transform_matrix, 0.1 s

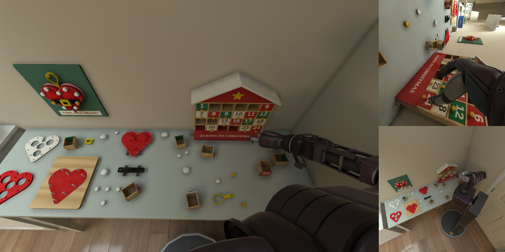R 349 -480 927, 67 -33 -66, 45 89 0, 60, tips 12 3 105, 20 76 105, 5 76 105, -9 34 55, -18 33 50. Base. Head -26 52. Camera 117 -37 1521, 56 -27 -78, -44 -90 0
matrix: -0.592 0.446 0.671 0.349 0.297 0.895 -0.334 -0.480 -0.750 0.002 -0.662 0.927; gripper: 0.060; thumb: 0.012 0.003 0.105; index: 0.020 0.076 0.105; middle: 0.005 0.076 0.105; ring: -0.009 0.034 0.055; little: -0.018 0.033 0.050
base: 0.000 0.000 0.000
head: -0.451 0.902

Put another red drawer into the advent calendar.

matrix: -0.655 0.446 0.610 0.294 0.328 0.895 -0.303 -0.475 -0.681 0.002 -0.732 0.898; gripper: 0.061; thumb: 0.012 0.002 0.104; ring: -0.009 0.034 0.054; little: -0.017 0.033 0.050
head: -0.449 0.901
